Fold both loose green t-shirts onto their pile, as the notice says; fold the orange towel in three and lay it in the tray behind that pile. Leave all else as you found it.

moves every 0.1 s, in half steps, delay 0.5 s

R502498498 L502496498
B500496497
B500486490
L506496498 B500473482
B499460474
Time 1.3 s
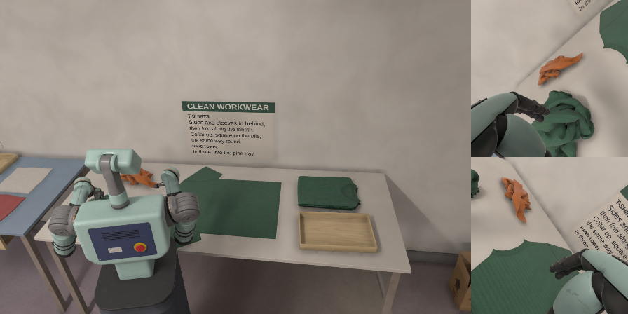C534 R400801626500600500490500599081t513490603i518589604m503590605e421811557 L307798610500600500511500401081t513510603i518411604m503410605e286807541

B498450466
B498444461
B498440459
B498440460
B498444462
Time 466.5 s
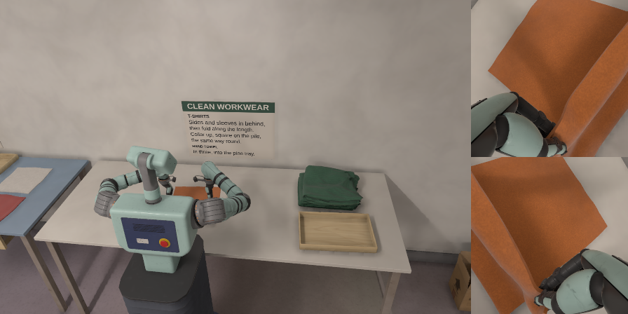C534 R444831644505582443493557582000t515537604i519544606m504538605e493798595 L384831647488582444482443420000t513469605i518457606m503459606e316784622

R497486454512492503500 L497488452512508499500
R496504456504494502500 L498502458504506500500
R496520458496496500500 L498518460498504500500
R498524462494496498500 L498524462496504502500e499526488
R498524462494496500500 L498526462494506502500
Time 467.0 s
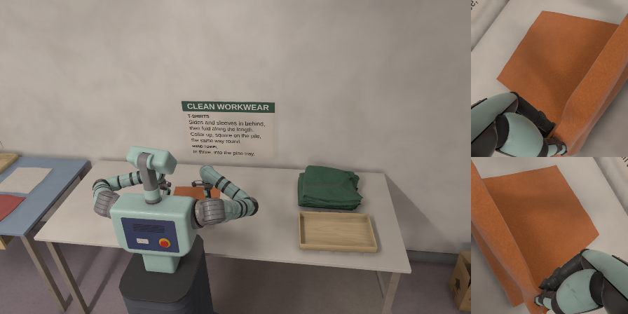C534 R443826631507590456486544589000t515537604i519544606m504538605e500800588 L383826635488590457474455414000t513469605i518457606m503459606e308783619

R496524462496496500500e499524476 L498526462494506502500
R496524468494496500500e495522480 L498524468494502502500
R498522494486502497500e490506501 L500520494488496503500
R503520520478508497500e485492523 L501520520480492507500
R502520532476510497500e480490531 L502520532475490509500
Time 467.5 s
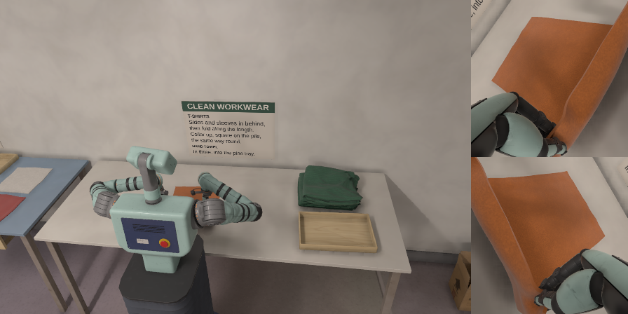C534 R442830620509590458482543588000t515537604i519544606m504538605e504804582 L382830624486590460470457415000t513469605i518457606m503460606e307787616

R502520534476510497500 L502520534478490507500
R504518532476510497500 L502518532478490507500
R502516530478510497500 L502516528480490507500
R502514532484510497500 L500514532484490505500
R504514538488508497500 L502514538486492503500
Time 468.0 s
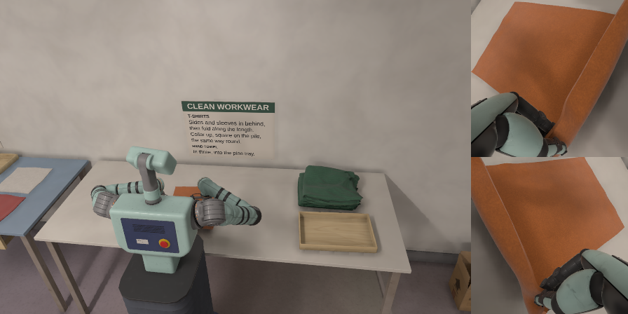C534 R442836617510585448484553583000t515537604i519544606m504538605e502805582 L382836621484585450473448419000t513469605i518457606m503459606e308790616

R504514540488508499500e463500522 L502514542488492501500
R504514540488508499500 L502514542488492501500
R504514540488506499500 L502514540488492503500
R504512540490506499500 L502512538490494503500
R504512538494506500500 L504512538494494502500
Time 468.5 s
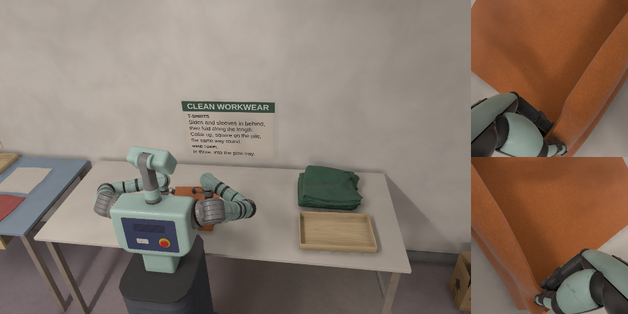C534 R442841627507571430493570571000t515538604i519544606m504538605e495802590 L383842630484571432484430430000t513469605i518457606m503459606e315790619

R502512534498506500500 L502512536498494500500
R502510534500504498500 L502510534500496500500
R502510534498504498500 L502510534500496500500
R502510536498504500500 L502512536498494500500
R502510532500504500500 L502510532
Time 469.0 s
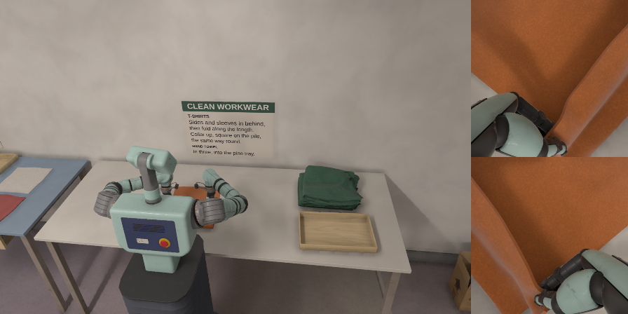C534 R443846640501561421499579561000t515538604i519544606m504538605e483799598 L383846643488561422490421440000t513469605i518457606m503459606e325790623

R503504516 L501504518500498502500
hold
R500496496
hold
hold
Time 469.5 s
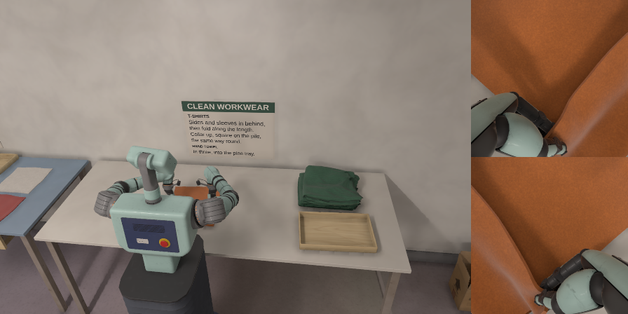C534 R444850650498558419501581558000t515538604i519544606m504538605e471794604 L384850654492559419493419442000t513469605i518457606m503459606e334791624

hold
hold
R502500504 L502502504
R501506510502500500500 L501506510502500498500
R501508514 L501506514504500498500
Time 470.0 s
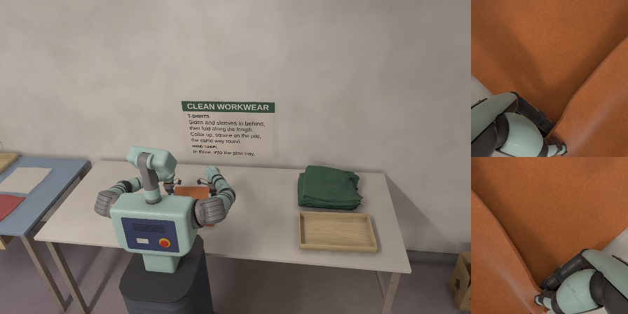C534 R444851651498559419502581559000t515538604i519544606m504538605e471794604 L384851655492559420494419442000t513469605i518457606m503459606e335791624

R501506512502500500500 L499506512
L500502506
R500498498
Li496529482
hold
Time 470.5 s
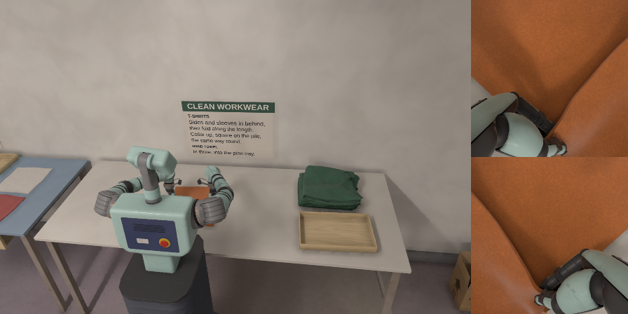C534 R444852654498559419502581559000t515538604i519544606m504538605e467792606 L384853658492560420493420441000t513469605i518457606m503459606e337791624

hold
L500498498
hold
R502494492
hold
hold
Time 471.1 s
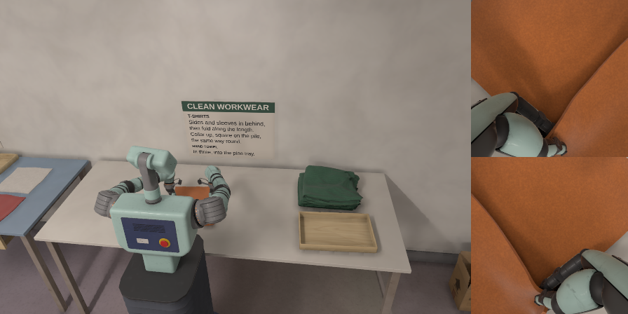C534 R444853655498560420502580560000t515538604i519544606m504538605e465790607 L384853659492560421493420440000t513469605i518457606m503459606e338791625

R498496496
R498496496
Rt503533479i496473485m501491493 Lt505460476i497526485m501513492
Rt500515492i498490495m500502498 Lt502478489i499510494m500501496
Rt498491500i499506499m500513500 Lt500502498i500491499m500488499
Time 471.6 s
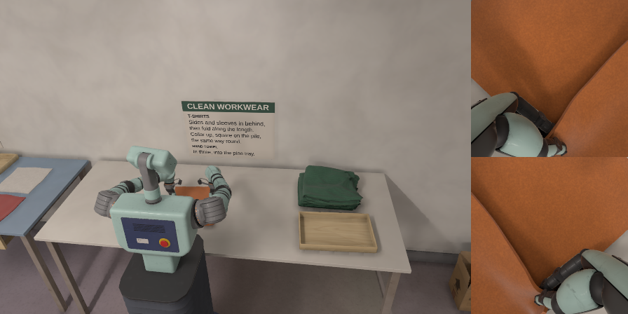C534 R445853655498560420502580560000t515538604i519544606m504538605e466791607 L385853659492560421493420440000t513469605i518457606m503459606e339791625

Rt498482501i499516500m500516501 Lt500511499i500486499m500486499
Rt498480501i500514498m500518501 Lt499513499i499484499m500484500
Ri500510499m500513501 Lt499512500m500490500
Rt499495500i500502499m500506500 Lt500505500i500496500m500496500
Rm500501500 Lt500501501i500500501
Rt500501500m500499500
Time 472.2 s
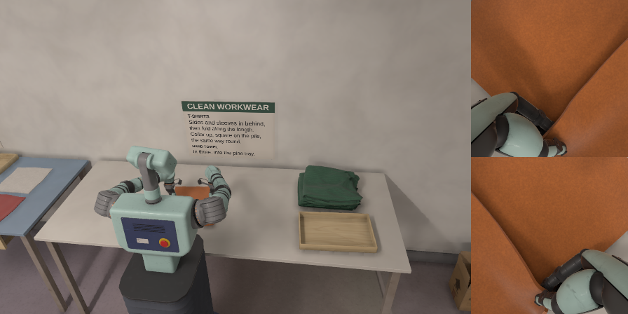C534 R444853655498560420502580560000t514535603i518549606m503545604e466791607 L384853659492560420494420440003t513469604i518453605m503453605e339791625

hold
Lt500499500i500501500
Rt500501500
hold
hold
hold
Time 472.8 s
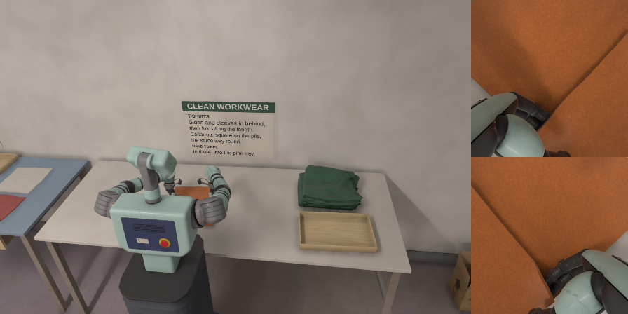C534 R444853655498560420502580560027t512519604i518559605m503559605e466791607 L384853659492560420494420440027t513481605i518441605m503441605e339791625

L500496498
hold
L502494498
hold
L500496498
R500496496502500500500t500496500i500503500m500503500 L498496498502500500500t500503500i500497500m500497501
R502492504508500498500t500495500i500505500m500505500 L500494506508500500500t500505500i500495500m500495501
R501488510512500499500 L501490512512500499500
R501488512514500501500 L503488514514500499500
R503488514516500501500 L501488516516500499500
R503488514516500499500 L501488516516500497500
